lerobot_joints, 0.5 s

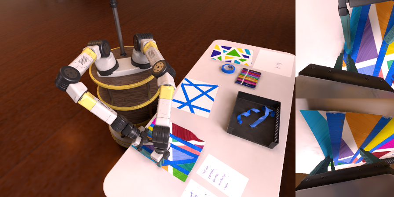R joints 24 75 42 92 -28 4 -53, 715 85 18, 35 66 -67, -88 47 0, 110. L joints 10 84 46 39 -58 70 64, 808 89 14, 3 -4 -100, -66 75 -5, 15. Camera 1220 3 929, -71 9 -70, 19 98 -7
{"right_j1.pos": 24.3, "right_j2.pos": 75.0, "right_j3.pos": 42.1, "right_j4.pos": 92.4, "right_j5.pos": -27.9, "right_j6.pos": 4.1, "right_j7.pos": -52.6, "right_grip.pos": 100, "left_j1.pos": 9.9, "left_j2.pos": 83.9, "left_j3.pos": 46.3, "left_j4.pos": 39.4, "left_j5.pos": -58.0, "left_j6.pos": 69.8, "left_j7.pos": 63.6, "left_grip.pos": 13}

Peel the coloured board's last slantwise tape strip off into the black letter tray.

{"right_j1.pos": 23.2, "right_j2.pos": 75.0, "right_j3.pos": 40.4, "right_j4.pos": 92.2, "right_j5.pos": -27.8, "right_j6.pos": 3.7, "right_j7.pos": -52.2, "right_grip.pos": 100, "left_j1.pos": 9.3, "left_j2.pos": 84.4, "left_j3.pos": 46.4, "left_j4.pos": 37.8, "left_j5.pos": -57.8, "left_j6.pos": 70.6, "left_j7.pos": 62.5, "left_grip.pos": 0}
